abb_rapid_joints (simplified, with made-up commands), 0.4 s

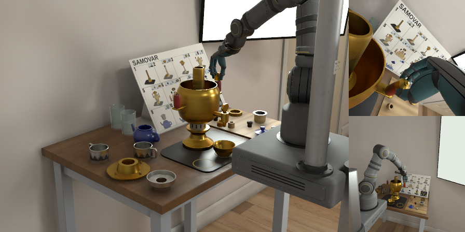R joints -116 -16 -135 114 -15 19 3, 494 -158 237, 0 1 -100, 97 -25 0, 17, tips 13 25 104, 21 54 105, 5 54 105. Torso joints 566. Base. Camera -581 1220 730, 64 -68 -35, -73 -68 -1
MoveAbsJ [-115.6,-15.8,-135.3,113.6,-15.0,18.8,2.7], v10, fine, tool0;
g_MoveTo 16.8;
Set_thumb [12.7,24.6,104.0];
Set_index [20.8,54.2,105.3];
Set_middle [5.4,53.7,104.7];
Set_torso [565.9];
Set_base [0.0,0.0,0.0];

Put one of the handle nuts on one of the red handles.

MoveAbsJ [-115.8,-15.7,-135.5,113.7,-15.1,18.8,2.9], v10, fine, tool0;
g_MoveTo 25.0;
Set_thumb [12.4,18.9,104.1];
Set_index [20.7,60.0,105.3];
Set_middle [5.5,59.5,104.9];
Set_base [0.0,-0.1,0.0];
